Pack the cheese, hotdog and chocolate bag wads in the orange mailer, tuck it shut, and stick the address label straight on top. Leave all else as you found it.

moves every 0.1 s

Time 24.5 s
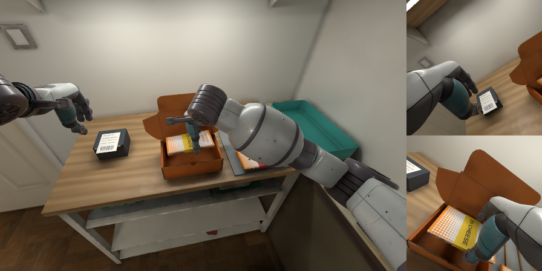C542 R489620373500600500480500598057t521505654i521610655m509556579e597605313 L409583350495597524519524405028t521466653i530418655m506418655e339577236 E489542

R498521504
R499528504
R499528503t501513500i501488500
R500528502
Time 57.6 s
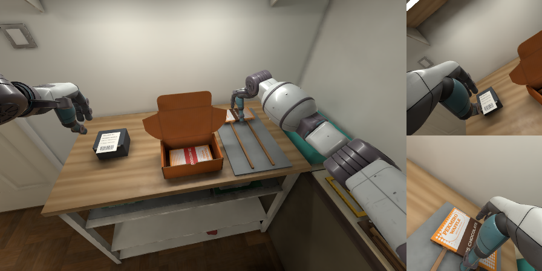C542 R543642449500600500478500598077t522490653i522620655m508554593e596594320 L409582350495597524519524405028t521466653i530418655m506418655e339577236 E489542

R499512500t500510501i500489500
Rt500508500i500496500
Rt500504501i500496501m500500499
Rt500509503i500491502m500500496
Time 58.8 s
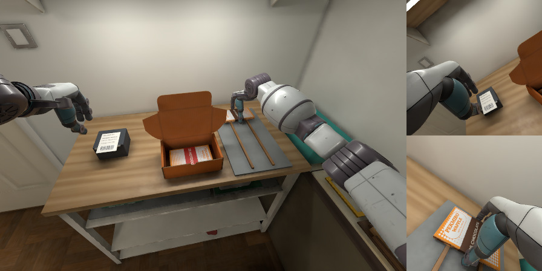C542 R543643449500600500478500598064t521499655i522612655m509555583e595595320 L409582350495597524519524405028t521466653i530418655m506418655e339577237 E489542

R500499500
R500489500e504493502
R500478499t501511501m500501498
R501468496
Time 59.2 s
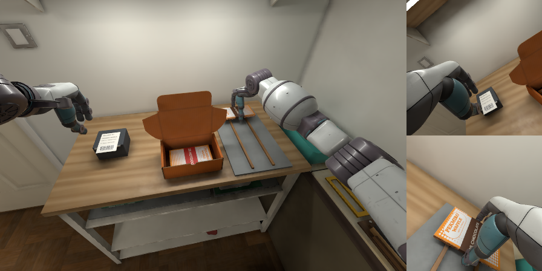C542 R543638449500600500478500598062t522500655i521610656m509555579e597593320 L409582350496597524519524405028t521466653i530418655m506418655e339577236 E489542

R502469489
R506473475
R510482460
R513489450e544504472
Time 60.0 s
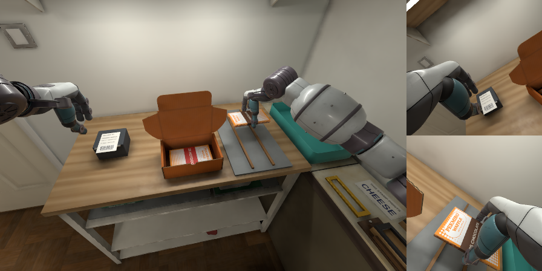C542 R551624414500600502478498598061t522501655i521610656m509556578e625592302 L409582350496597524519524405028t521466653i530418655m506418655e339577236 E489542

R512493446498501500500e536492468
R509492445t499508501i501490500e534490469
R503492445e530489471
R489494449e520493480
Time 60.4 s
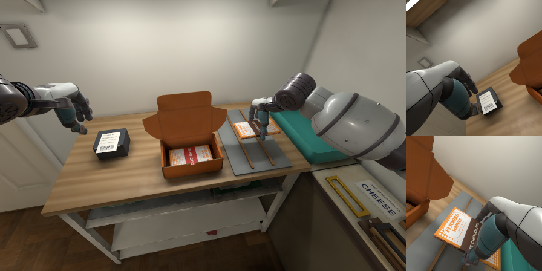C542 R554621395501600501479499598061t521500655i522609656m509556578e639589289 L409582350496597524519524405028t521466653i530418655m506418655e339577236 E489542

R474494456t500510501
R459497467
R450499478
R445500486
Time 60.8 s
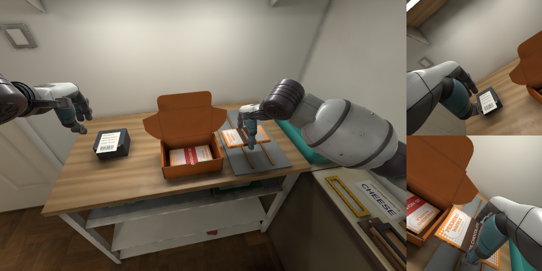C542 R536620379500600500479500598061t521501655i522609656m509556578e637592290 L409582350495597524519524405028t521466653i530418655m506418655e339577237 E489542

R445501489
R444499490e461518527
R444500490e459515527
R445499490e457515526
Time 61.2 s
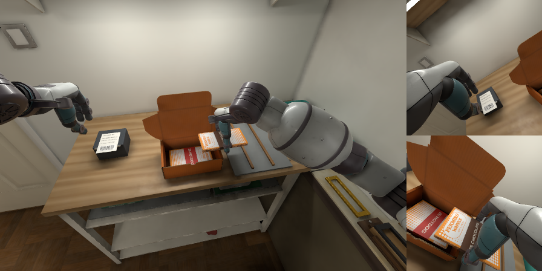C542 R513620375500600500479500598061t521501655i522609656m509556578e620600301 L409582350495597524519524405028t521466653i530418655m506418655e339577237 E489542

R445500491e455515524
R445500493500500501500e453513522
R447501495e454510520
R457502497
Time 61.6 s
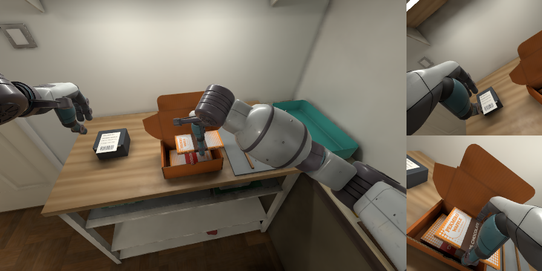C542 R491621372500600500479500598061t521501655i522609656m509556578e601605310 L409582350495597524519524405028t521466653i530418655m506418655e339577237 E489542

R470501499
R485500500
R495500499
hold
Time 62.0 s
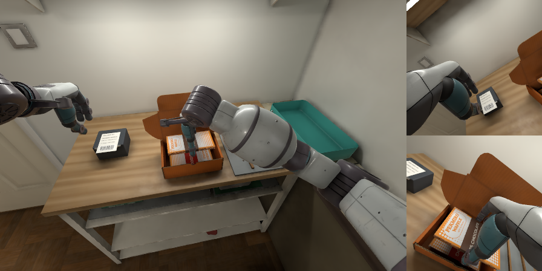C542 R485621372500600500479500598061t521501655i522609656m509556578e593607313 L409582350495597524519524405028t521466653i530418655m506418655e339577236 E489542

hold
R500510503
R499520506
R499527506
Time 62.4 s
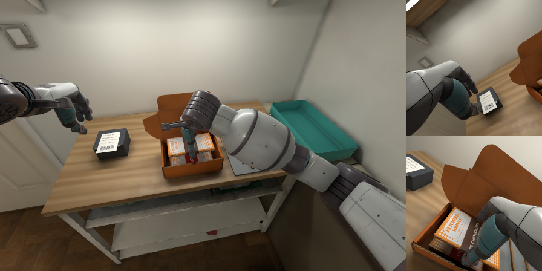C542 R485625373500600500479500598061t521501655i522609656m509556578e593608312 L409582350495597524519524405028t521466653i530418655m506418655e339577237 E489542

R498525505
R499524502e502506494
R499522501t501507500i501492500e503505495
R500518501t500502500i500497500
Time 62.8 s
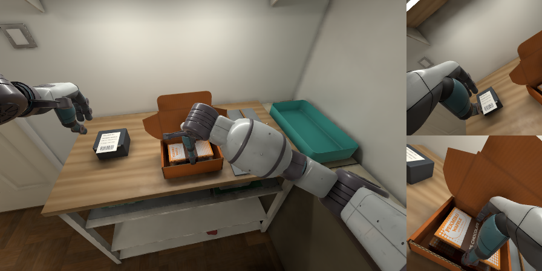C542 R484636375500600500479500598061t521501654i522609655m509556578e594611310 L409582350495597524519524405028t521466653i530418655m506418655e339577236 E489542

R500514500t500499500i500501500
R500507500
Ri500501500
Rt500500501i500501500
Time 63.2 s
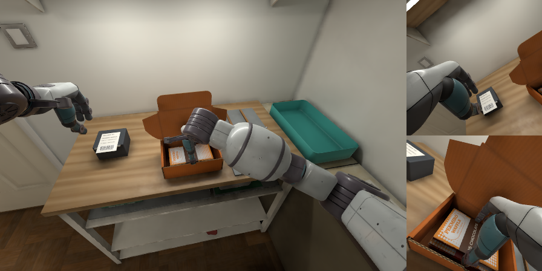C542 R484639375500600500479500598065t521498654i522611655m509556578e594613308 L409582350495597524519524405028t521466653i530418655m506418655e339577236 E489542

Rt500498500i500502500
Ri500502500
Ri500502501
hold
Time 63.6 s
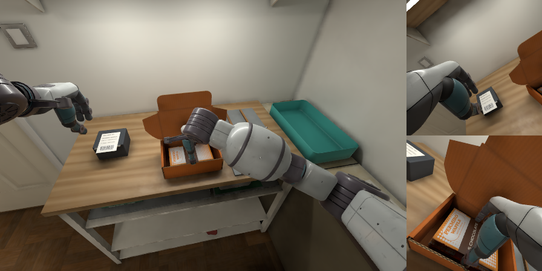C542 R484638375500600500479500598068t521496654i522615656m509556578e594613308 L409582350495597524519524405028t521466653i530418655m506418655e339577236 E489542

Ri500499500
hold
Rt501497499i500506498m500499515
R500499500t501503500i500501500m500499513
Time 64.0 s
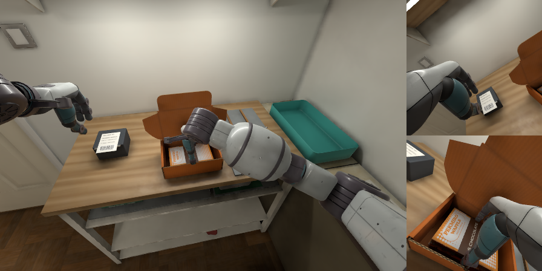C542 R484638375500600500479500598070t521494654i522617655m509554586e594613308 L409582350495597524519524405028t521466653i530418655m506418655e339577236 E489542

R500497500t500509501i500494501m500500507
R500493500t500515502i500486502m500500496
R500491500m500500496
R500490500i501488501m500500496
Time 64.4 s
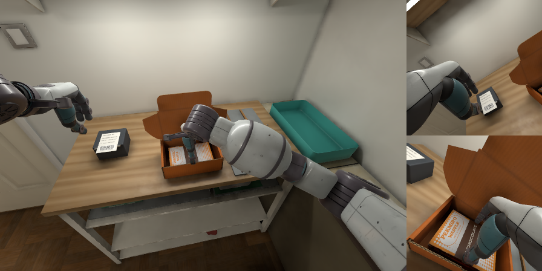C542 R484636375500600500479500598053t521506655i521606657m509554586e594612309 L409582350495597524519524405028t521466653i530418655m506418655e339577236 E489542

R500491500t500507500i501494500m500500496
Rt500504500i500497500
Rt500487498i499512498m500500508
R500500500t500490498i499512498m500500510
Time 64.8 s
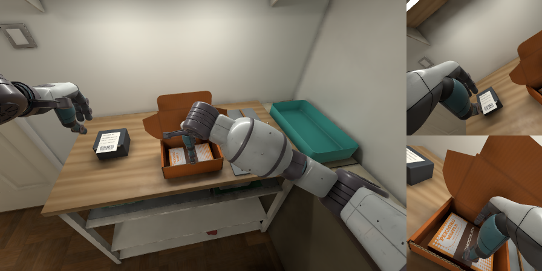C542 R484634375500600500479500598056t521505655i521609656m509554588e594611310 L409582350495597524519524405028t521466653i530418655m506418655e339577236 E489542

Rt500493499i500507499m500500508
R500500500t500495499i500503499
Rt500500499
R500500500t500503500i500497500
Rt500502500i500501500
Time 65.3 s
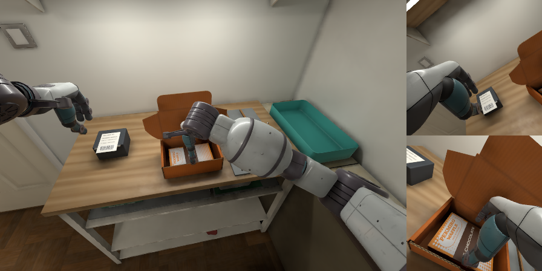C542 R484634375500600500479500598061t522502653i521612655m509554593e594611310 L409582350495597524519524405028t521466653i530418655m506418655e339577236 E489542

hold
hold
hold
R501488499
R504476497
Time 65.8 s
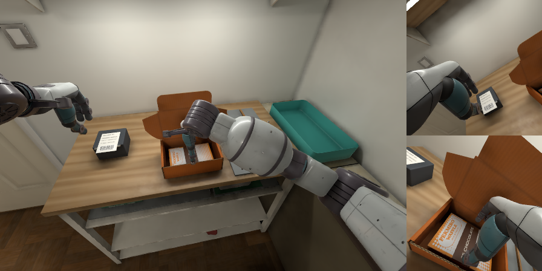C542 R485630375500600500479500598062t522501653i521615655m509554593e594611310 L409582350495597524519524405028t521466653i530418655m506418655e339577236 E489542

R517471493
R531474488
R541477488501498499500e539484490
R544479491501494499500
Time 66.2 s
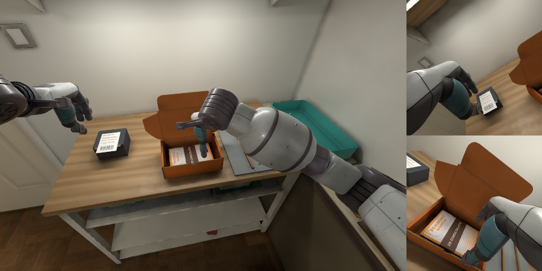C542 R497620370500600502477498597062t522501653i521615655m509554593e603606309 L409582350496597524519524405028t521466653i530418655m506418655e339577236 E489542

R546481497502489499500
R545482502503485500500 L502500501
R546482505504483500500 L511495506
R546483506504482500500 L522490512
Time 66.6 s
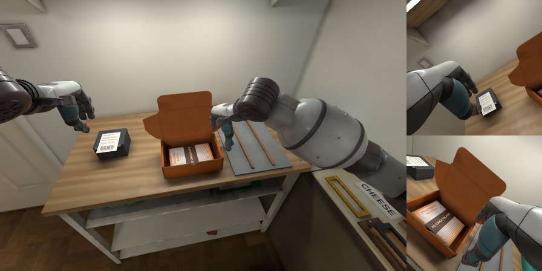C542 R516612371500600507457494590062t522501653i521615655m509554593e624597300 L412581352496597524519524405028t521466653i530418655m506418655e340578239 E489542

R547483507503482499500 L534485518
R547483507503482499500e545466472 L542481522
R546483507504482500500e542465470 L546480524e533500560
R546483506504483500500e538466469 L547480525500499500500e535496558
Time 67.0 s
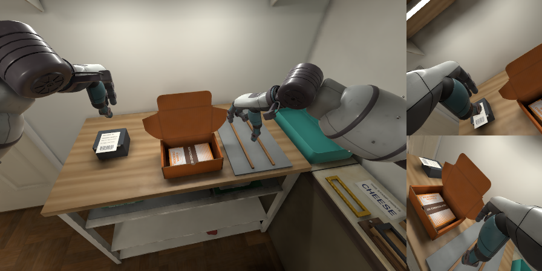C542 R535604374499599512435490575062t522501653i521615655m509554593e643583288 L429573361496597524519524405028t521466653i530418655m506418655e351580260 E489542

R545483505504483500500 L547482525e537494554
R542485505503484500500 L547487526e539495550
R532488505502488501500 L546492528e539496545
R522493504501492501500 L546496530e540496541
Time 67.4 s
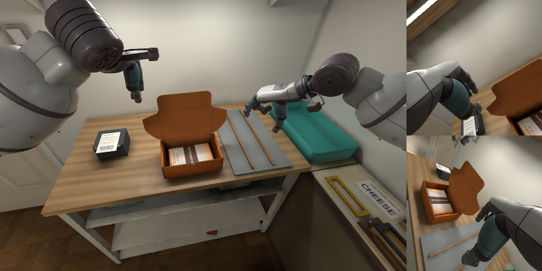C542 R549599376497599516422487561062t521501653i521615655m509554593e653572278 L446569371496597523520524405028t521466653i530418655m506418655e367578281 E489542

R511497503501496500500 L546499531e540496537
L546501530e541497534
R500500500 L545502529e541497531
L543502528e538496527
